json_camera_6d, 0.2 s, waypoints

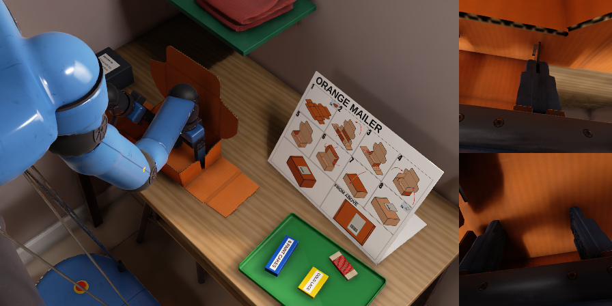R -116 -4 1755, 1 62 79, -72 -54 43, 80. L -234 -107 1789, 40 18 90, -72 -54 43, 2. Base. Camera 1381, 0 -63 -78
{"right": {"position": [-0.116, -0.004, 1.755], "rotation": [-0.693, 0.572, -0.440, -0.721, -0.540, 0.434], "gripper": 0.080}, "left": {"position": [-0.234, -0.107, 1.789], "rotation": [-0.559, 0.824, 0.090, -0.724, -0.538, 0.431], "gripper": 0.002}, "base": [0.000, 0.000, 0.000]}

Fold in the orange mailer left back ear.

{"right": {"position": [-0.115, 0.002, 1.762], "rotation": [-0.696, 0.561, -0.448, -0.718, -0.542, 0.437], "gripper": 0.080}, "left": {"position": [-0.229, -0.100, 1.801], "rotation": [-0.579, 0.813, 0.066, -0.714, -0.544, 0.440], "gripper": 0.000}, "base": [0.000, 0.000, 0.000]}
